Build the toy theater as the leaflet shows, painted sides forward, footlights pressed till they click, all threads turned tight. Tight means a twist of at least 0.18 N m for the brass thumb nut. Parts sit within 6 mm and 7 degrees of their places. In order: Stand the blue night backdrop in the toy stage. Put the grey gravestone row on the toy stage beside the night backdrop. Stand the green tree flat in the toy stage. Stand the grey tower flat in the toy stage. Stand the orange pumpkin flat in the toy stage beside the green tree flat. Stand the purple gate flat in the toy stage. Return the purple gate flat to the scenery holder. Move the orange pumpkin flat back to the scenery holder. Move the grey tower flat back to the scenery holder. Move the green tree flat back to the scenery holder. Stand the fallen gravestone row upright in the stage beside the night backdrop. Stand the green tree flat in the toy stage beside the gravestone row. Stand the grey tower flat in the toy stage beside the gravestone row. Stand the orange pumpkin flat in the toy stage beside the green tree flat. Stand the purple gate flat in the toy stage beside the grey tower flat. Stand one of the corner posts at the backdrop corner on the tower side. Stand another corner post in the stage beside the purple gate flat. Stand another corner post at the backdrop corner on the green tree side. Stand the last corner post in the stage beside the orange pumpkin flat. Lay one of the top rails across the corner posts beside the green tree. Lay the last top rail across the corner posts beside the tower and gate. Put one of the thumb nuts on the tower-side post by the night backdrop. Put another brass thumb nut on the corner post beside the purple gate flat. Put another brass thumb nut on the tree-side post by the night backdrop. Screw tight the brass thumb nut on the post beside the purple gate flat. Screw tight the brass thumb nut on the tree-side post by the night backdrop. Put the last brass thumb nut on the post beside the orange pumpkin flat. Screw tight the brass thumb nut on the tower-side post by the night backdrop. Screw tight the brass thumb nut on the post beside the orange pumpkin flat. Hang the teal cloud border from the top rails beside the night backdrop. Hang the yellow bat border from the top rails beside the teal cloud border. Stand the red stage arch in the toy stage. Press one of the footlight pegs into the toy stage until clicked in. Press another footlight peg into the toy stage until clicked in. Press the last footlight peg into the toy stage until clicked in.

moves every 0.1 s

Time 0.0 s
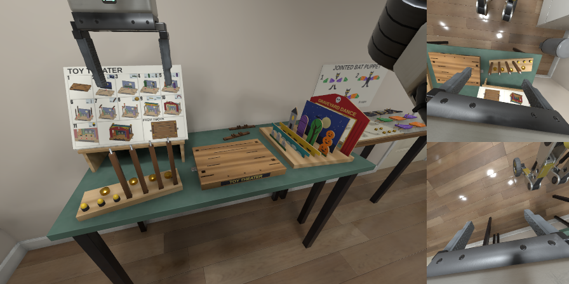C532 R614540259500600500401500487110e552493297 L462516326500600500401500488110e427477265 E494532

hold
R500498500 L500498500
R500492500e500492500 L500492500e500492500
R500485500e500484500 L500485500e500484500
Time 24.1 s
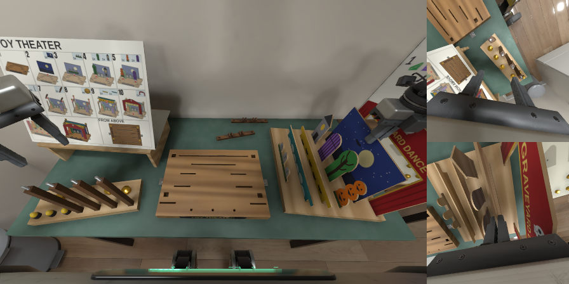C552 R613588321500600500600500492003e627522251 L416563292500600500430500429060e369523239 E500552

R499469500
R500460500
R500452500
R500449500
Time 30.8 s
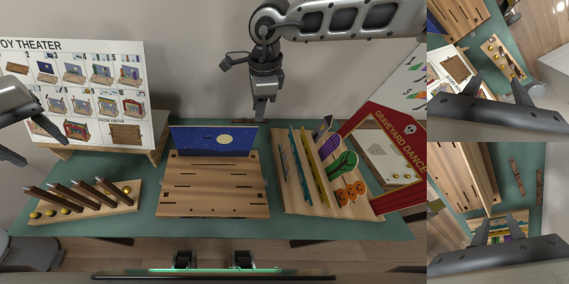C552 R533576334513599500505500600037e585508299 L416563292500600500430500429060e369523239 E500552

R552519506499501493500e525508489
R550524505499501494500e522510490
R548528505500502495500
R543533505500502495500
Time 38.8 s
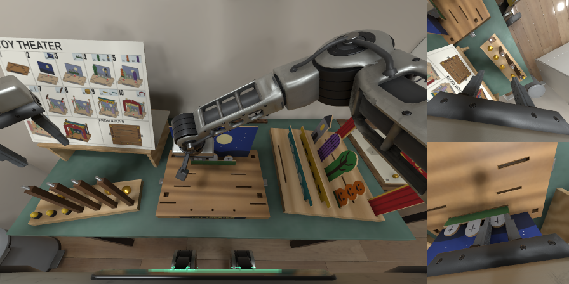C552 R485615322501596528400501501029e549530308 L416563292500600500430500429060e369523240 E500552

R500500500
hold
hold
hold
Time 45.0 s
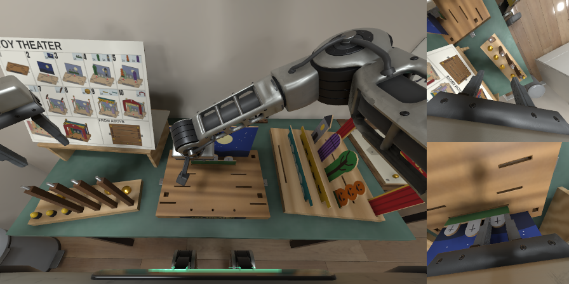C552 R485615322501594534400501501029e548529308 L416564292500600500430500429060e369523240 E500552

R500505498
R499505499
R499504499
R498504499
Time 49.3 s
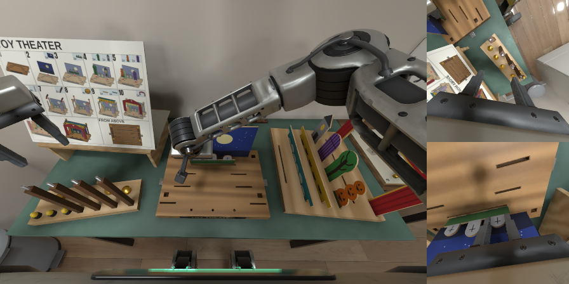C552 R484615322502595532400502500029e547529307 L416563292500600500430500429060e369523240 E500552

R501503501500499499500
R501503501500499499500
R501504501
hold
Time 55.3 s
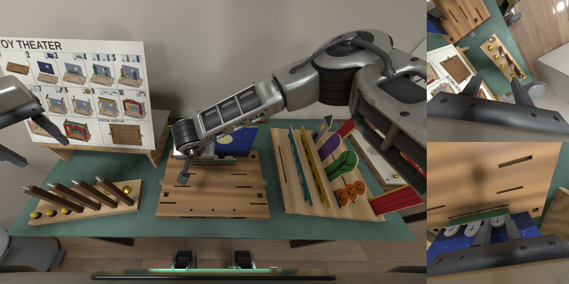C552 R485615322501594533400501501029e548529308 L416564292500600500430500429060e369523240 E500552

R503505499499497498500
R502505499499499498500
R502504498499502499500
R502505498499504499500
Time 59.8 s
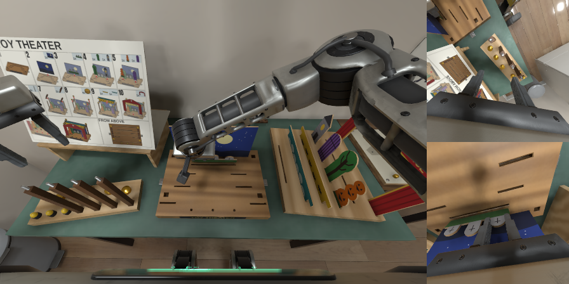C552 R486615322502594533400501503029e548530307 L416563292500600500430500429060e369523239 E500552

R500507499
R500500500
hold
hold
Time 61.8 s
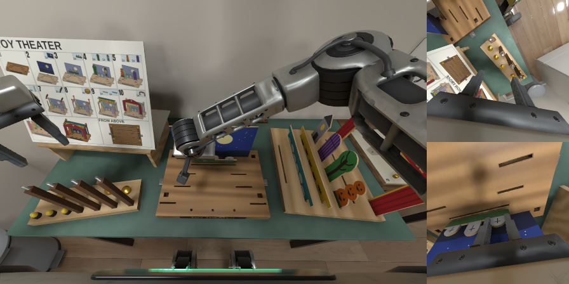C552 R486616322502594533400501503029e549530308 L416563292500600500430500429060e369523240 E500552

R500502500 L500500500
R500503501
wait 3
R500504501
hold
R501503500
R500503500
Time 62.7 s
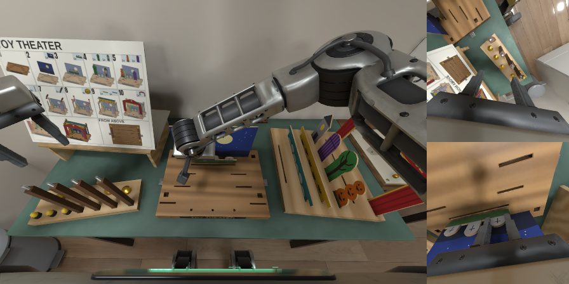C552 R486616322502594533400501503029e549530308 L416563292500600500430500429060e369523240 E500552

R499503500
R499503501
R500503502
hold
hold
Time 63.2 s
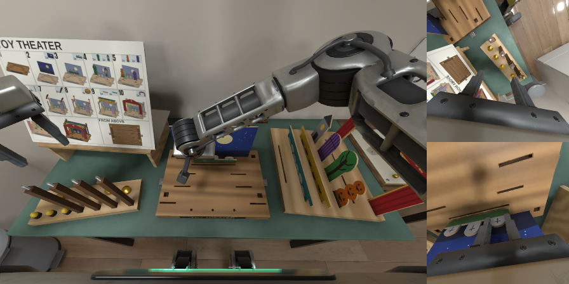C552 R486616322501594533400501503029e549530308 L416563292500600500430500429060e369523240 E500552

hold
R502503502
R502503501
R502503500
hold
R503504500
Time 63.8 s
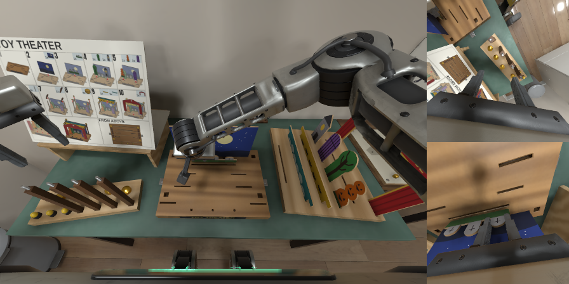C552 R486616322501594533400501503029e549530308 L416563292500600500430500429060e369523240 E500552

R503504499
R502504498
hold
R501505498
R501505499
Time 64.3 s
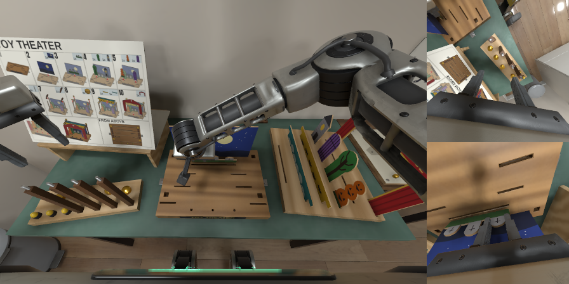C552 R486616322501594534400500503029e549530308 L416563292500600500430500429060e369523240 E500552

R500505499
R499504499
hold
R498504500
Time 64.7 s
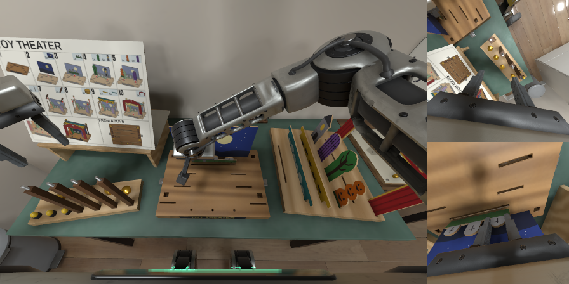C552 R486616322502594534400501503029e548530308 L416563292500600500430500429060e369523240 E500552

R498503501
R498503502499500500500
hold
R499503502
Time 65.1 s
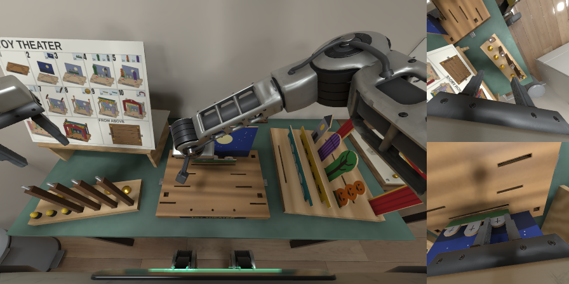C552 R485616322502594533400501503029e548530308 L416563292500600500430500429060e369523240 E500552

R501502502
R501502503
R502502502
R502503502
hold
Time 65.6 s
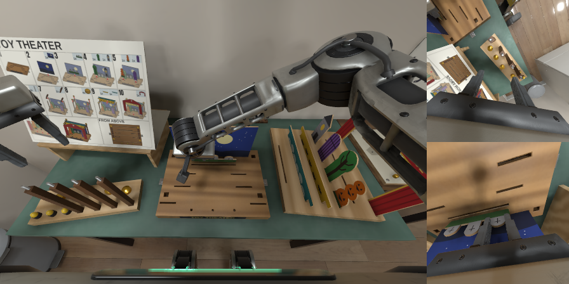C552 R485616322501594533400500503029e549530308 L416563292500600500430500429060e369523240 E500552

hold
R502504502
hold
R501504501
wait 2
R501503501
R502503501
R504503501
R505504500
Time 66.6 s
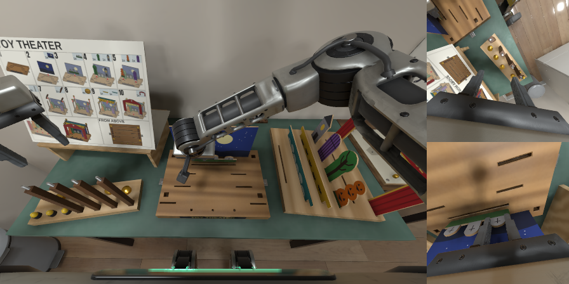C552 R486616322501594533400500503029e549530308 L416563292500600500430500429060e370523240 E500552

R506504500
R506504499
R505504498
R504505498
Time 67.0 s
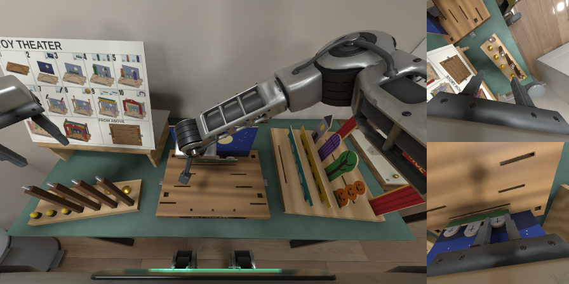C552 R487616322501594534400500503029e550530308 L416563292500600500430500429060e369523240 E500552

R503505497
R502505497
R501506496
R501506496
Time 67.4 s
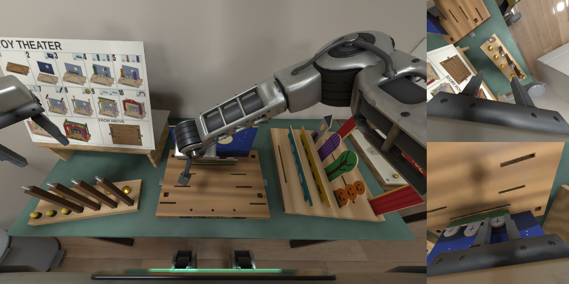C552 R486616322501594534400500503029e549530308 L416563292500600500430500429060e369523240 E500552

R500506496
R499505497
R498505498
R496504498
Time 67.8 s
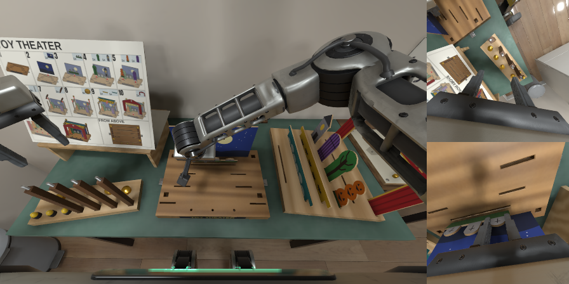C552 R486616321502594534400501504029e549530308 L416563292500600500430500429060e369523240 E500552

R495504499
R495504500
R496503501
R496503502
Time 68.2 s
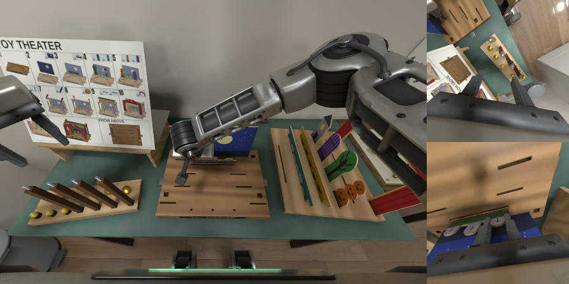C552 R485616321502594533400501503029e548530307 L416563292500600500430500429060e369523240 E500552

hold
R499502502
R500502502
R500501503
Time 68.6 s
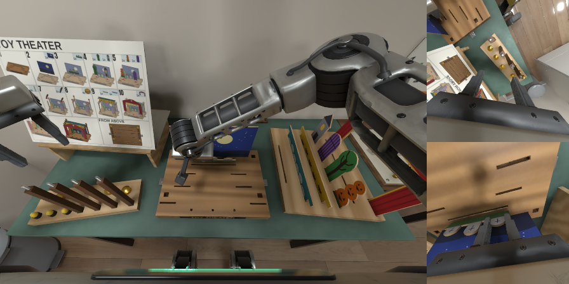C552 R485616322502594533400501503029e548530307 L416563292500600500430500429060e369523240 E500552

R500502503
hold
R501503501
R501504501
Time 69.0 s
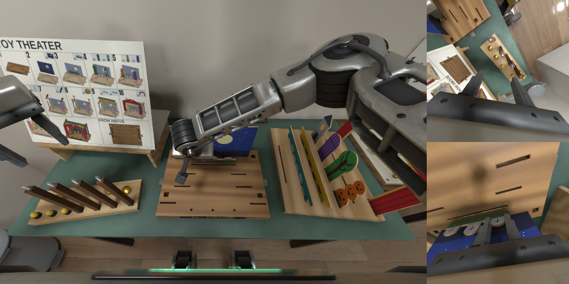C552 R485616322501594533400500503029e548530308 L416563292500600500430500429060e369523240 E500552

hold
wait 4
R501504502
R502504503
R503503503
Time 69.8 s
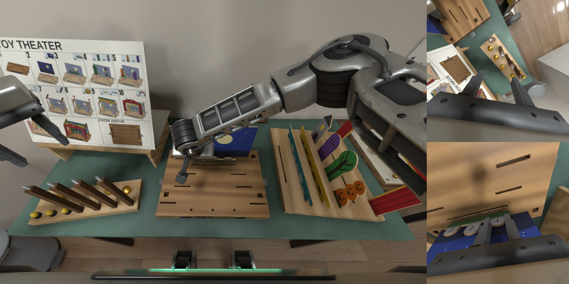C552 R485616322501595533400500503029e548531308 L416563292500600500430500429060e369523240 E500552

R504502504
R504502505
R504502504
R504502503
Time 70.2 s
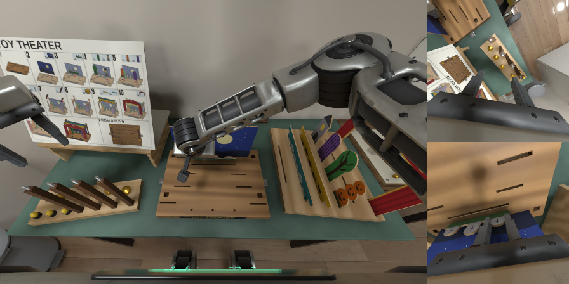C552 R485616323501595533400500503029e549530308 L416563292500600500430500429060e369523240 E500552

R504502502
R504503501
hold
R504504500
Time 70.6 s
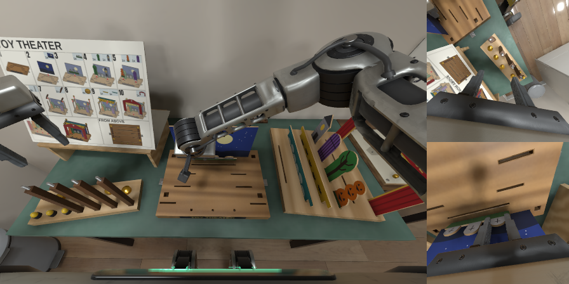C552 R486616323501594533400500503029e549530308 L416563292500600500430500429060e369523240 E500552

R504504499
R505504498
R505505498
R505505498
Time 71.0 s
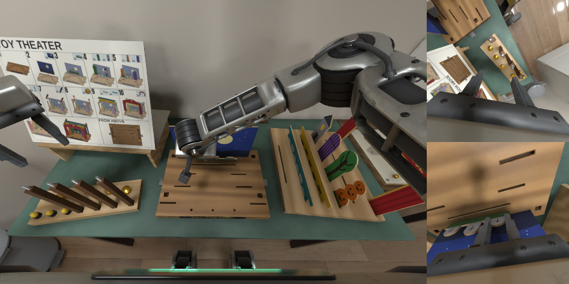C552 R486616323501594534400500503029e550530308 L416563292500600500430500429060e369523240 E500552

R504505497
R504505496
hold
R503506497
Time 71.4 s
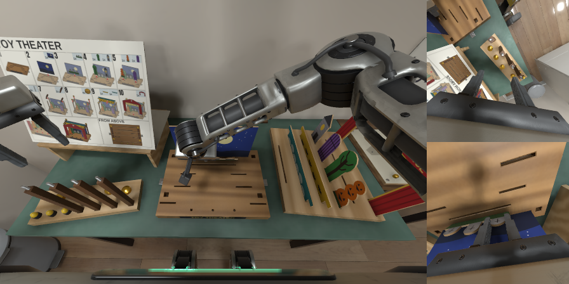C552 R487616322501594534400500503029e550530308 L416563292500600500430500429060e369523240 E500552

R502505497
R501505497
R502504499
R502504500
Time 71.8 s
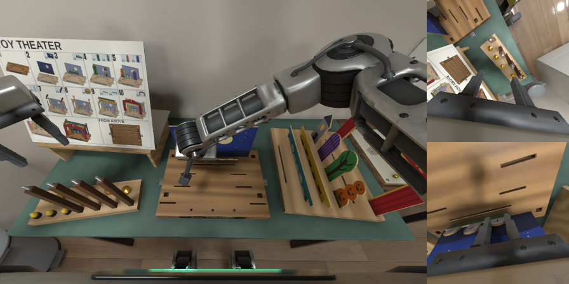C552 R487617322501594534400500503029e550530308 L416563292500600500430500429060e369523240 E500552

R502504501499501499500
hold
R502504500499502499500
hold
R500503501
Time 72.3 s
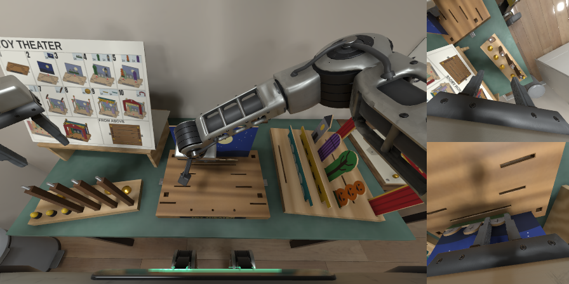C552 R487617322501594533400500504029e550531308 L416563292500600500430500429060e369523240 E500552

R499504500
R498504500
R498504500
R496504501
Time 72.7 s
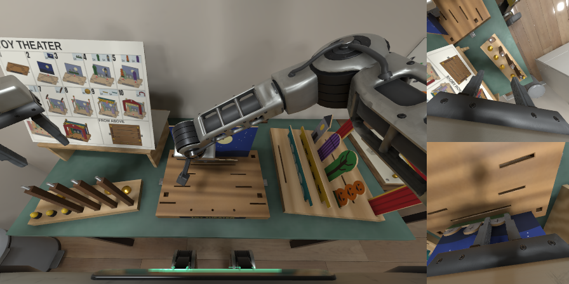C552 R486617322503594533400501505029e548531308 L416563292500600500430500429060e369523240 E500552

R495503501
hold
R496503501
R497502501
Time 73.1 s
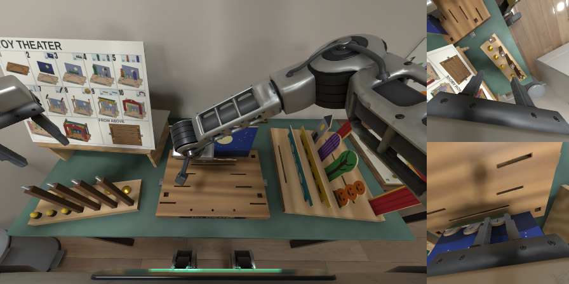C552 R485617322503594533400501505029e547531307 L416563292500600500430500429060e369523240 E500552

R499502502
R501502502
R502502502
R501503501500500500500
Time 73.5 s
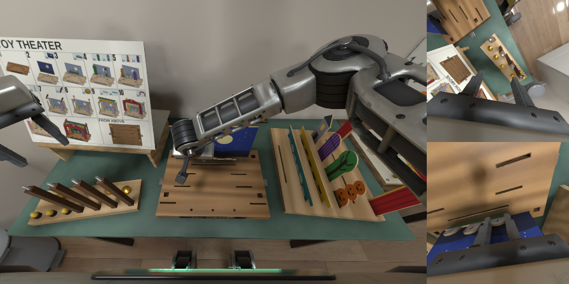C552 R485617322502594533400500505029e548531307 L416563292500600500430500429060e369523240 E500552

hold
R500504501
hold
hold
R501503501
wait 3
R501504501500501500500
hold
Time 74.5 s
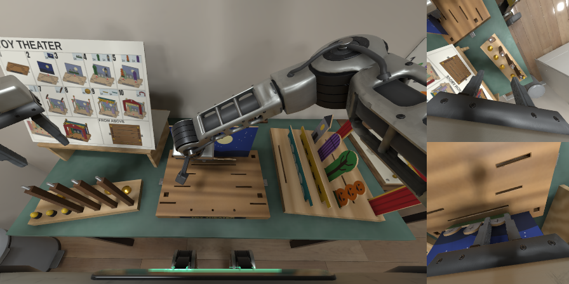C552 R485617322501594533400500505029e548531308 L416563292500600500430500429060e369523240 E500552

R501504502
R501504502500500500500
hold
hold
R501503501
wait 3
R503503502500501501500
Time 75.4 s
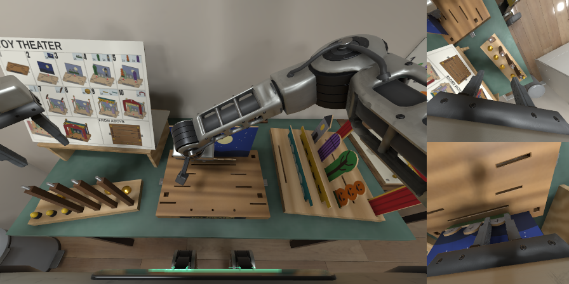C552 R485617322501594534400500505029e548531308 L416563292500600500430500429060e369523240 E500552

R504503502500502501500
hold
R501503501499500500500
R500503501499499499500
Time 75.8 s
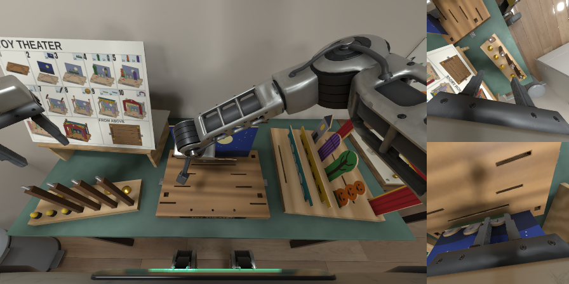C552 R486617323501594534400499506029e549531308 L416563292500600500430500429060e369523240 E500552

R500504501500498499500
hold
R501503501499500500500
hold
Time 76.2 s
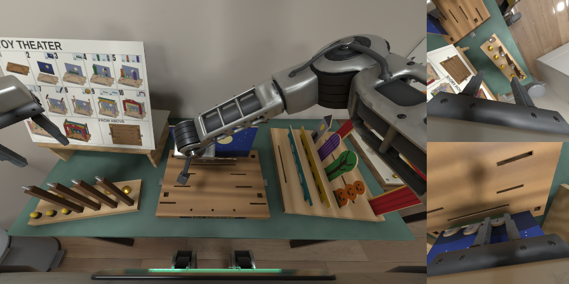C552 R485617323500594534400499504029e549531308 L416563292500600500430500429060e369523240 E500552

hold
R501503500500501499500
hold
R501504500500500499500
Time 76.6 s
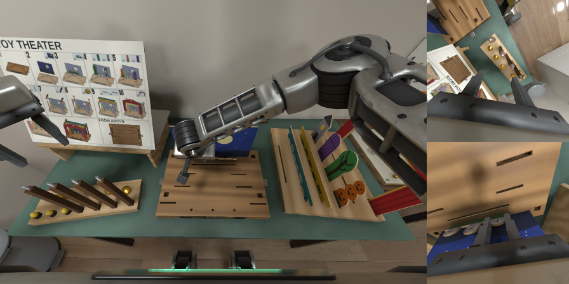C552 R486617323501594534400499505029e549531308 L416563292500600500430500429060e369523240 E500552

R502504500499498499500
hold
R501504499499502499500
R502504498499504500500
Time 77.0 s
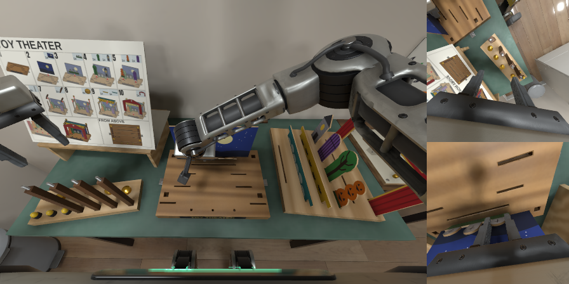C552 R486617323500594534400499504029e549531308 L416563292500600500430500429060e369523240 E500552

hold
R502504499499499499500
R501504499499498499500
R502504500499498498500
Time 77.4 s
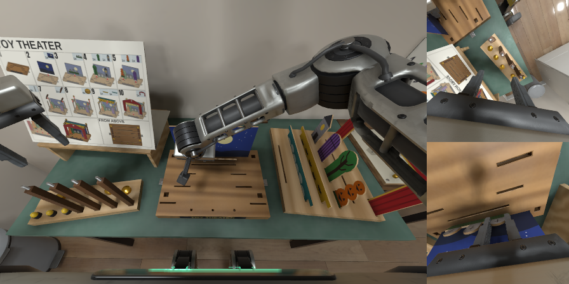C552 R486617322500594534400499504029e549531308 L416563292500600500430500429060e369523240 E500552

hold
R502504499499500499500
R502504500
R502503500499501499500
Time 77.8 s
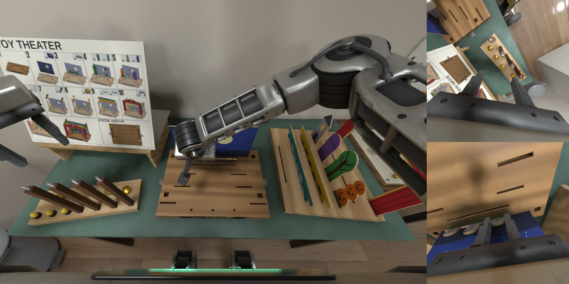C552 R486617322500594534400499503029e549531308 L416563292500600500430500429060e369523240 E500552

hold
R502504501499502499500
R501504501499503500500
R501503501499504501500
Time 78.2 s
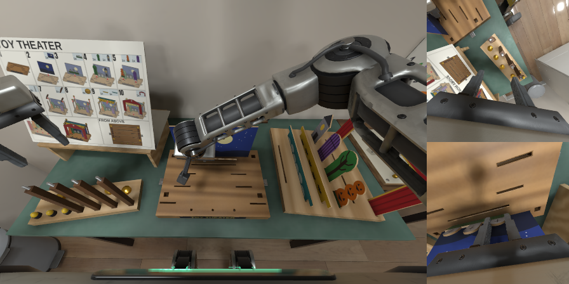C552 R486617322500594534400499505029e549531308 L416563292500600500430500429060e369523240 E500552

R502503501500504501500
hold
hold
R500500500500500500500
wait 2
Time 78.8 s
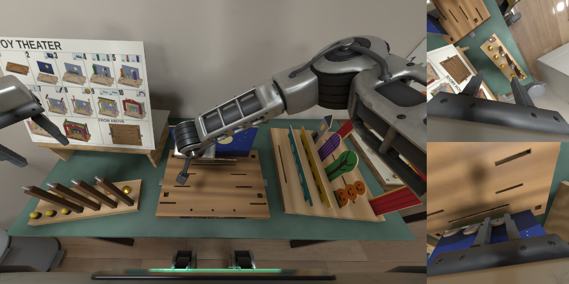C552 R486617322501594534400498508029e549531307 L416563292500600500430500429060e369523239 E500552

hold
R500500500500500500510
R500500500500500500508
hold
hold
